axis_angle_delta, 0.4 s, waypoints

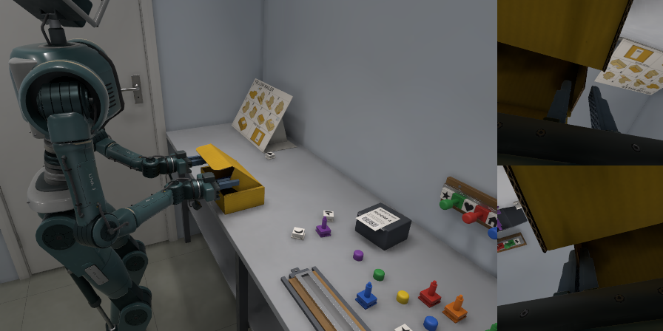R 488 -77 875, 100 9 -3, -9 100 5, 2. L 426 135 874, 98 18 -6, -18 98 -6, 26. Base. Camera 198 -1086 1456, 28 85 -44, 95 -32 0

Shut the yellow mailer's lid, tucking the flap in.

right position: 0.0 0.0 -0.1; rotation: -0.04 0.68 -0.73 0.1; gripper: 0.0
left position: -2.2 6.4 1.0; rotation: -0.59 0.73 -0.34 21.8; gripper: 8.0
base: 0.0 0.0 0.0
